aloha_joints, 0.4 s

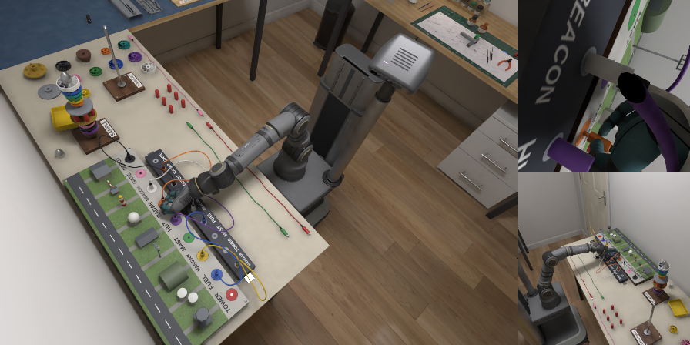R joints -2 16 1 88 -59 24 -6, 638 -62 47, 42 -76 -50, 87 50 -4, 3, tips 16 27 91, 15 47 92, 6 38 54. Torso joints 231. Base. Camera 805 411 987, -43 -33 -84, -75 65 13
[-0.038, 0.272, 0.017, 1.533, -1.025, 0.427, -0.113, 0.04, 0.016, 0.027, 0.091, 0.015, 0.047, 0.092, 0.006, 0.038, 0.054, 0.231, 0.000, 0.000, 0.000]

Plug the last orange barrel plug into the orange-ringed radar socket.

[-0.038, 0.284, 0.014, 1.525, -1.030, 0.422, -0.108, 0.00, 0.016, 0.033, 0.089, 0.017, 0.042, 0.090, 0.005, 0.038, 0.053, 0.231, 0.000, 0.000, 0.000]
